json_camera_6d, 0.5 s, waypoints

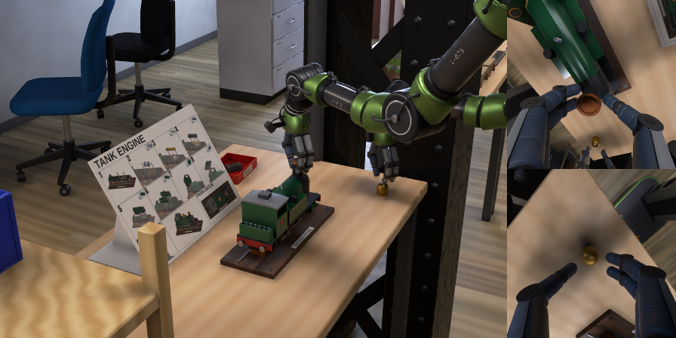R 356 14 1959, 7 95 31, 38 26 -89, 42, tips 0 -30 146, 12 29 147, -12 29 147. L 110 -10 1788, 7 95 31, -42 -25 87, 32, tips 0 25 145, 12 -24 146, -12 -24 146. Base. Camera 1756, -2 -91 -42
{"right": {"position": [0.356, 0.014, 1.959], "rotation": [0.922, -0.179, 0.343, 0.380, 0.257, -0.888], "gripper": 0.042, "thumb": [0.000, -0.030, 0.146], "index": [0.012, 0.029, 0.147], "middle": [-0.012, 0.029, 0.147]}, "left": {"position": [0.110, -0.010, 1.788], "rotation": [-0.905, 0.193, -0.379, -0.419, -0.249, 0.873], "gripper": 0.032, "thumb": [0.000, 0.025, 0.145], "index": [0.012, -0.024, 0.146], "middle": [-0.012, -0.024, 0.146]}, "base": [0.000, 0.000, 0.000]}

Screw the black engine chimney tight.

{"right": {"position": [0.356, 0.014, 1.959], "rotation": [0.922, -0.179, 0.343, 0.380, 0.257, -0.888], "gripper": 0.041, "thumb": [0.000, -0.030, 0.146], "index": [0.012, 0.029, 0.147], "middle": [-0.012, 0.029, 0.147]}, "left": {"position": [0.111, -0.009, 1.788], "rotation": [-0.909, 0.194, -0.369, -0.409, -0.247, 0.878], "gripper": 0.027, "thumb": [0.000, 0.021, 0.144], "index": [0.012, -0.020, 0.146], "middle": [-0.012, -0.020, 0.146]}, "base": [0.000, 0.000, 0.000]}
